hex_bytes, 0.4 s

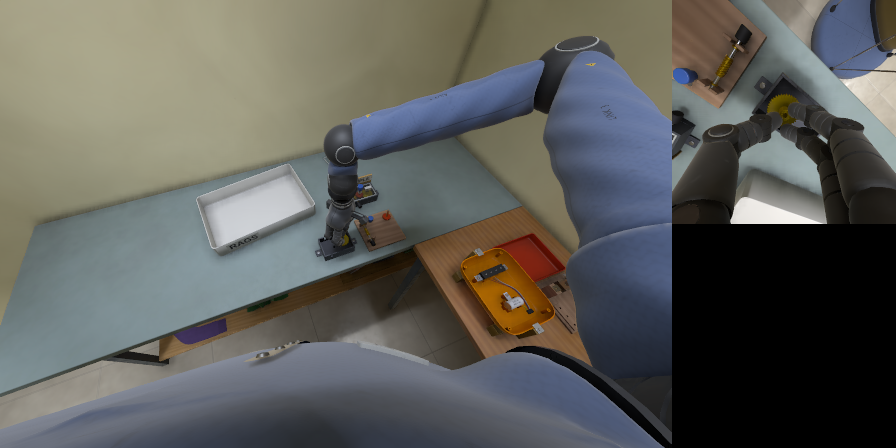R 13 721 427, -1 100 -1, -54 -2 -84, 1, tips 0 -14 176, 15 14 178, -15 6 176. Base. Head 3 57. Camera 1609, 0 84 55, 100 0 0

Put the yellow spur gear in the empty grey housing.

80E7E982879F839819FFF800800800800800800800800800800800800800800
